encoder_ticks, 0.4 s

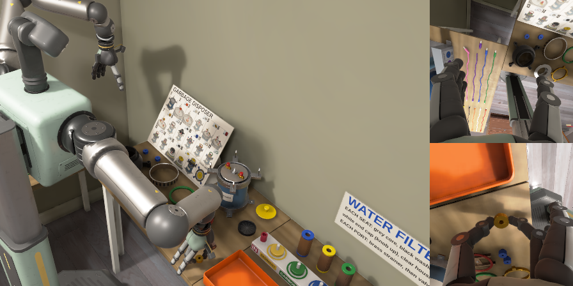R joints 90 104 -120 123 -64 -16 -54, 254 -489 40, 1 0 -100, -94 35 -1, 21, tips 0 -21 144, 23 86 141, 0 18 146, -23 88 140. L joints 140 40 -126 114 -75 33 -114, 476 235 349, 0 0 -100, 0 -100 0, 126, tips 0 76 145, 23 -74 147, 0 -74 147, -23 -74 147. Torso joints 774. Base. Camera -437 -1033 1201, 64 48 -60, 64 -76 7
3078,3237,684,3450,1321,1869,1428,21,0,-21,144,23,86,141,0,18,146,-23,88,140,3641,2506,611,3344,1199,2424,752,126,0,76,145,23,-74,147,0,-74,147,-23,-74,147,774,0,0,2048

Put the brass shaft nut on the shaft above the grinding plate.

3100,3126,760,3461,1230,1913,1572,6,0,-14,142,23,79,145,0,7,142,-23,86,141,3640,2506,611,3343,1199,2424,751,126,0,76,145,23,-74,147,0,-74,147,-23,-74,147,774,0,0,2048
